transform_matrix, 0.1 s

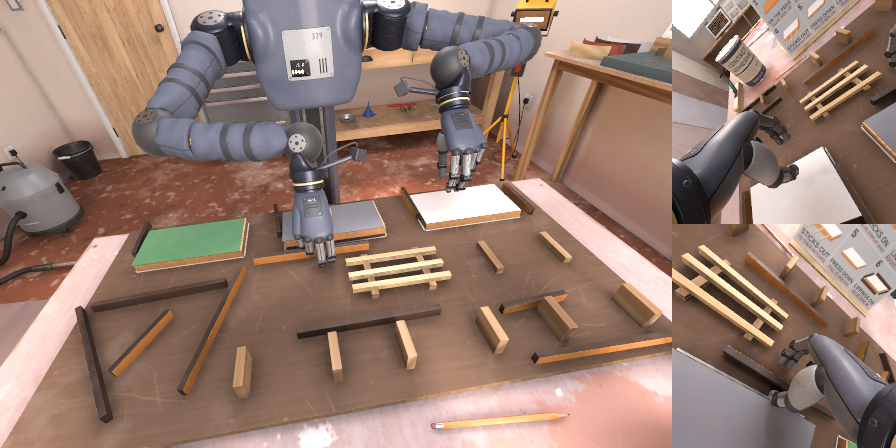R 534 -32 37, -21 0 -98, 98 -1 -21, 42, tips 15 17 125, 23 74 125, 6 73 125, -10 40 66, -21 39 59. L 481 248 134, 0 0 -100, -100 -1 0, 39, tips 15 -20 125, 24 -74 126, 7 -74 126, -10 -40 66, -21 -39 60. Base. Camera 1009 -45 482, -78 7 -63, 14 99 -6
right matrix: 0.006 0.977 -0.214 0.534 1.000 -0.005 0.003 -0.032 0.002 -0.214 -0.977 0.037; gripper: 0.042; thumb: 0.015 0.017 0.125; index: 0.023 0.074 0.125; middle: 0.006 0.073 0.125; ring: -0.010 0.040 0.066; little: -0.021 0.039 0.059
left matrix: 0.009 -1.000 -0.004 0.481 -1.000 -0.009 -0.004 0.248 0.004 0.004 -1.000 0.134; gripper: 0.039; thumb: 0.015 -0.020 0.125; index: 0.024 -0.074 0.126; middle: 0.007 -0.074 0.126; ring: -0.010 -0.040 0.066; little: -0.021 -0.039 0.060
base: 0.000 0.000 0.000

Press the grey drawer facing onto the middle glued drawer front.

right matrix: 0.041 0.967 -0.252 0.533 0.999 -0.040 0.012 -0.029 0.001 -0.253 -0.968 0.043; gripper: 0.047; thumb: 0.015 0.012 0.125; index: 0.023 0.073 0.125
left matrix: 0.009 -1.000 -0.004 0.480 -1.000 -0.009 -0.005 0.248 0.005 0.004 -1.000 0.134; thumb: 0.015 -0.019 0.125; index: 0.024 -0.074 0.125; little: -0.021 -0.040 0.059
